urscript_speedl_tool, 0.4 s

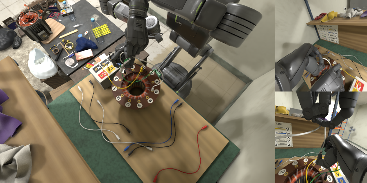R -85 543 326, -27 72 -64, -86 -48 -18, 13, tips 18 27 106, 17 67 108, 6 43 74, -10 40 66, -21 39 59. L -54 444 324, -33 91 -24, -20 17 96, 0, tips 18 -40 107, 20 -51 108, 6 -45 63, -10 -43 56, -22 -42 51. Base. Camera 832, -2 93 37, 100 2 0

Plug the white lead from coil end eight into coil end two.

speedl(in_tool([0.000, 0.004, 0.003, 0.00, -0.02, -0.01]), a=5) # right
rq_move(236) # right
set_thumb([0.000, 0.011, 0.000]) # right
set_index([0.001, -0.015, -0.001]) # right
set_middle([0.000, 0.000, 0.000]) # right
set_ring([0.001, 0.000, 0.004]) # right
set_little([0.000, 0.000, 0.000]) # right
speedl(in_tool([0.000, 0.000, 0.000, 0.00, 0.00, 0.00]), a=5) # left
rq_move(254) # left
set_thumb([0.000, 0.000, 0.000]) # left
set_index([0.000, 0.000, 0.000]) # left
set_middle([0.000, 0.000, 0.000]) # left
set_ring([0.000, 0.000, 0.000]) # left
set_little([0.000, 0.000, 0.000]) # left
set_base([0.000, 0.000, 0.000])
